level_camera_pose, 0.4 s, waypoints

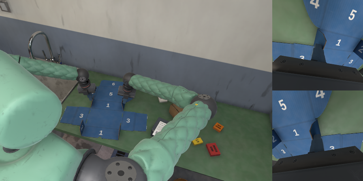R -35 1041 959, -16 99 3, 98 16 -9, 0. L -265 1042 981, 16 99 1, 98 -16 -7, 0. Base. Camera 1111, 3 70 72, 100 -4 0
R491760490484599503598516491000 L434761495516599501598484493000 B500500500

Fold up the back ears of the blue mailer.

R483766491469595503595531492000 L441766494531595497595469492000
